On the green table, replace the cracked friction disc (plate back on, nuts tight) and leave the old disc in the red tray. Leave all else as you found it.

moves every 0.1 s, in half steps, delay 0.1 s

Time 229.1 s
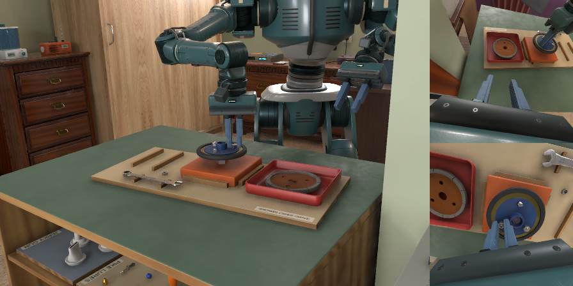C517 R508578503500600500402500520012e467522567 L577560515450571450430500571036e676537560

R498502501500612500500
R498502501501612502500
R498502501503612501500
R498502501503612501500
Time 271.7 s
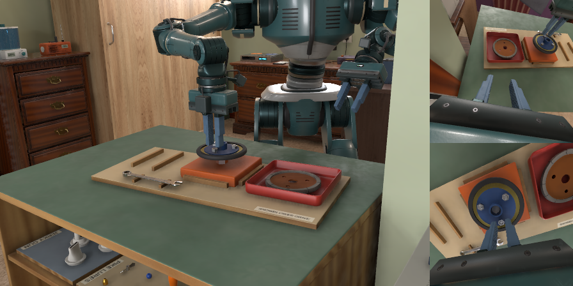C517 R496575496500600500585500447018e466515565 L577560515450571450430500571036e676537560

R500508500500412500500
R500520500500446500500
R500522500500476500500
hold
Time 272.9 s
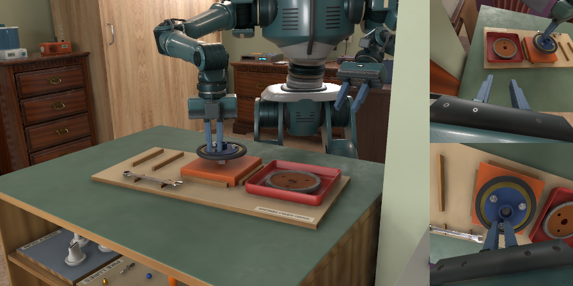C517 R496578496499600500600501493012e466515565 L577560515450571450430500571036e676537560

R500500500500608500500
R500500500500612500500
R500500500500612500500
R500500500500612500500
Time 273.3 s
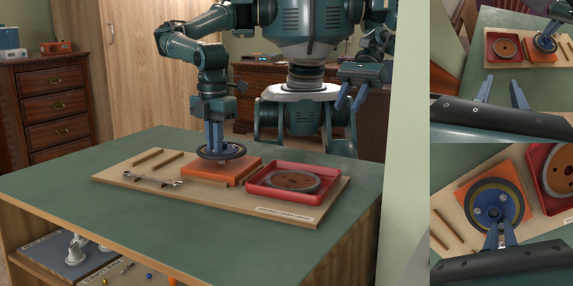C517 R496578496500600500565500424012e466516565 L577560515450571450430500571036e676537560

R500500500500612500500
R500500500502612499500
R500500500502612499500
R500500500500614500500
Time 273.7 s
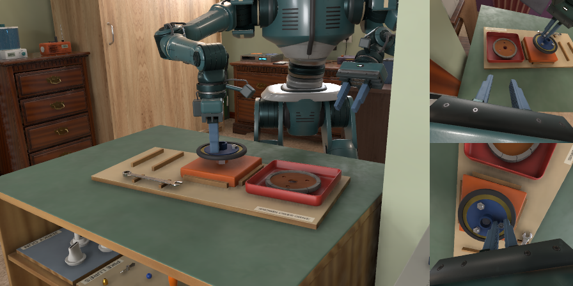C517 R496578496500600500488500401012e467518566 L577560515450571450430500571036e676537560

R500500500500612500500
R500502500500612500500
R500502500500612500500
R500502500502612499500
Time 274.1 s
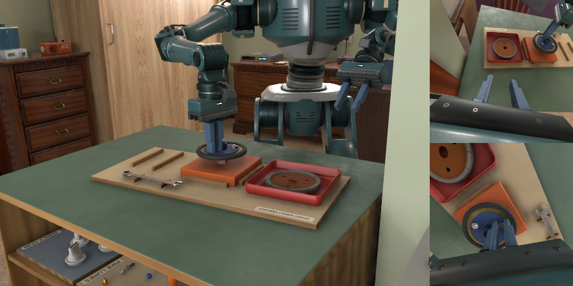C517 R496578496500600500418500443012e467519566 L577560515450571450430500571036e676537560

R500502500503614501500
R500502500503614501500
R500502500500612500500
R500502500500612500500
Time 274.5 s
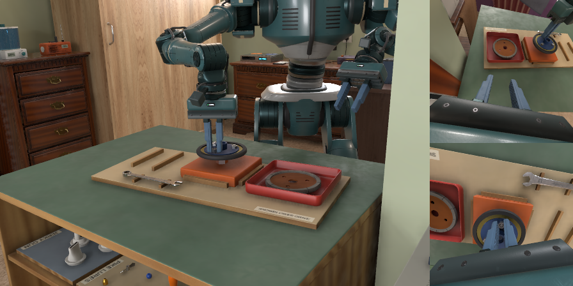C517 R496578496500600500403500523012e468521566 L577560515450571450430500571036e676537560

R498502501502612499500
R498502501502604499500
R500502500501566502500
R500502500501524502500
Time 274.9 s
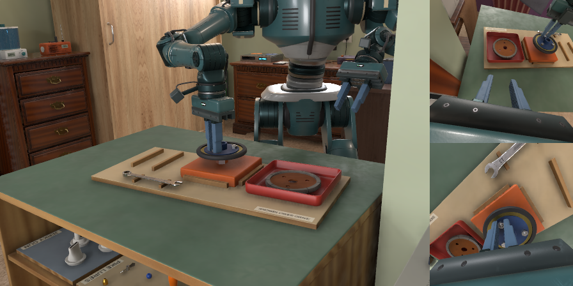C517 R496578496500600500446500584012e468523566 L577560515450571450430500571036e676537560

hold
hold
R498502501500500500510
R500502500500500500506
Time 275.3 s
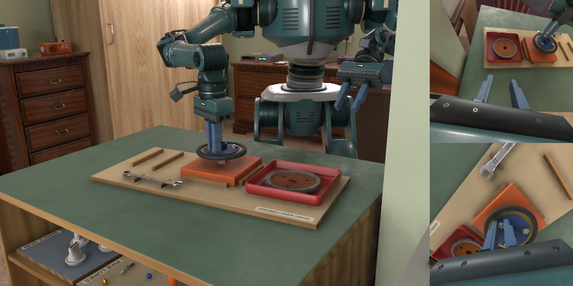C517 R496578496500600500450500587013e468523566 L577560515450571450430500571036e676537560

R500500500
hold
R500492500500496500500
R500480500500488500500
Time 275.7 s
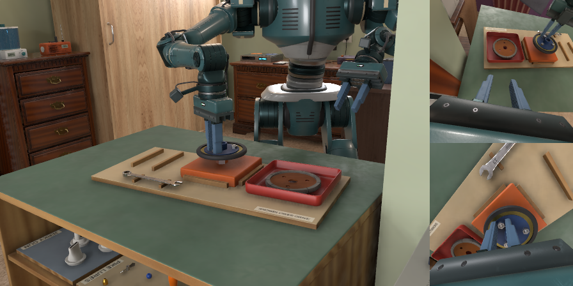C517 R496578496500600500450500587018e468524566 L577560515450571450430500571036e676537560

R500476500500462500500
R500486500500426500500
R500496500500402500500
R502500499499392498500
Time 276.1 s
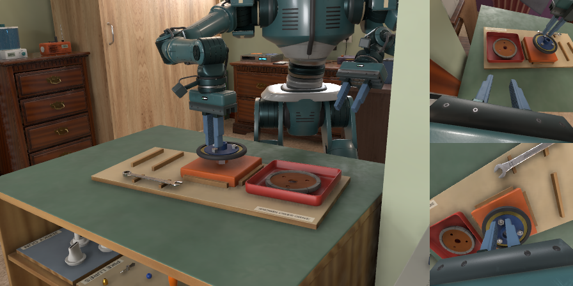C517 R496575496499600500421499561018e468521566 L577560515450571450430500571036e676537560

R502500499499392498500
R500500500500392500500
R500500500500392500500
R500500500497392499500
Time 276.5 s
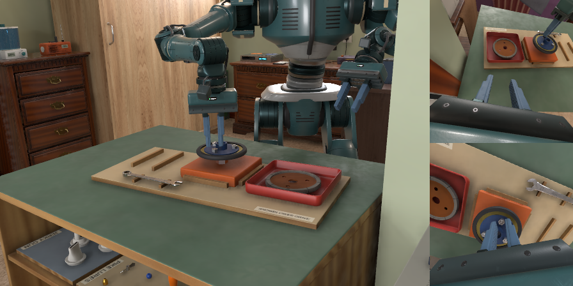C517 R496575496500600501401500485018e467519566 L577560515450571450430500571036e676537560

R500500500497392499500
R500500500500392500500
R500500500500392500500
R500500500500392500500
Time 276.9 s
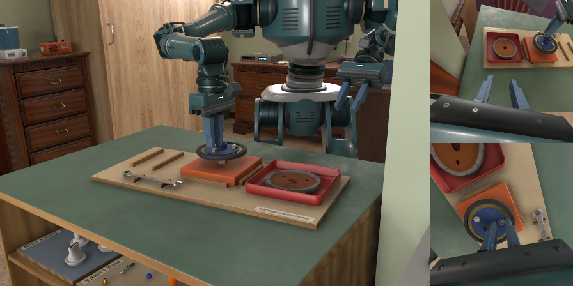C517 R496575496500600500442500418018e466518566 L577560515450571450430500571036e676537560

R500498500500390500500
R500500500500390500500
R500500500497392499500
R500500500499392498500
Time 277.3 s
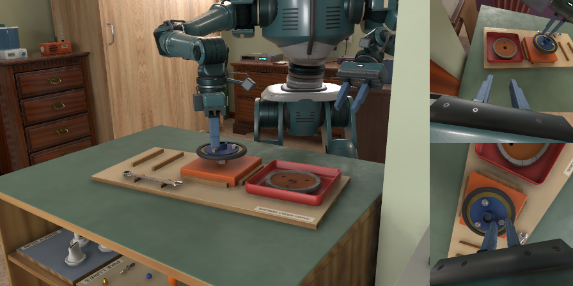C517 R496575496500600500520500402018e466516565 L577560515450571450430500571036e676537560

R500500500500392500500
R502500499500392500500
R500500500498392501500
R500500500498392501500
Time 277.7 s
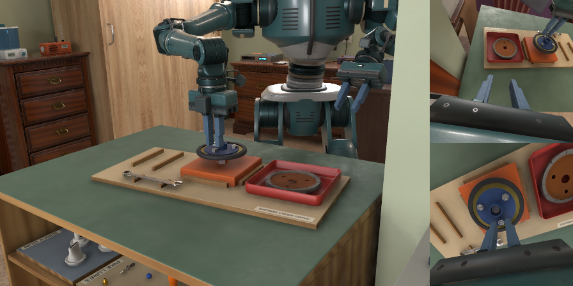C517 R496575496500600500585500447018e466515565 L577560515450571450430500571036e676537560

R500508500500412500500
R500520500500446500500
R500522500500476500500
R500512500
